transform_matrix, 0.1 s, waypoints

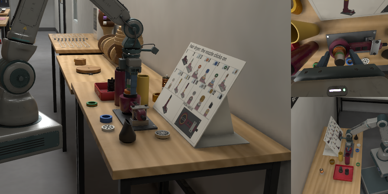R 443 -141 104, -1 0 -100, -36 -93 0, 65. Base. Camera -388 -1275 471, 60 75 -27, 79 -62 3
matrix: 0.932 -0.363 -0.006 0.443 -0.363 -0.932 -0.001 -0.141 -0.006 0.003 -1.000 0.104; gripper: 0.065
base: 0.000 0.000 0.000

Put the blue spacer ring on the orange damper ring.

matrix: 0.932 -0.363 -0.006 0.443 -0.363 -0.932 -0.003 -0.141 -0.004 0.005 -1.000 0.111
